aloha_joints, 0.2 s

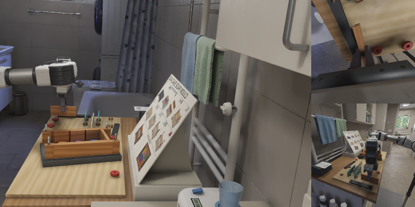R joints 18 97 -89 120 -83 87 -77, 552 281 64, 0 0 -100, -3 -100 0, 11. Torso joints 616. Camera 760 -1424 552, 14 96 -25, 99 -13 7
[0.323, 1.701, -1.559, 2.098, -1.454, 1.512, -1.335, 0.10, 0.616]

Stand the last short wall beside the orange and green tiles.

[0.385, 1.710, -1.515, 2.139, -1.427, 1.544, -1.292, 0.00, 0.617]
